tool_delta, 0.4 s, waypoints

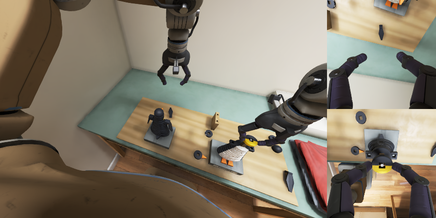R 294 352 142, 2 100 1, 94 -1 -34, 36, tips 0 -25 146, 0 27 146. L 42 298 376, 0 99 12, -100 0 4, 57, tips 0 37 146, 0 -36 146. Base. Head 20 52. Camera 1359, 0 79 61, 100 0 0

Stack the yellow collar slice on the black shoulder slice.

R500499530500500500485t500515496i500479494 L500500500500500500501t500500500i500500500 B500500500 E499500
